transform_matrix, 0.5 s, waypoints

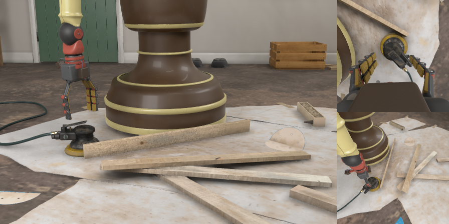R 426 -251 150, -6 4 -100, 88 -47 -7, 104. Camera 1802 228 505, -96 -12 -25, -12 99 -1
matrix: 0.472 0.879 -0.061 0.426 0.882 -0.471 0.035 -0.251 0.002 -0.070 -0.998 0.150; gripper: 0.104

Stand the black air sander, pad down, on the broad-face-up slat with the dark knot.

matrix: 0.424 0.906 -0.022 0.424 0.906 -0.424 0.010 -0.244 0.000 -0.024 -1.000 0.075
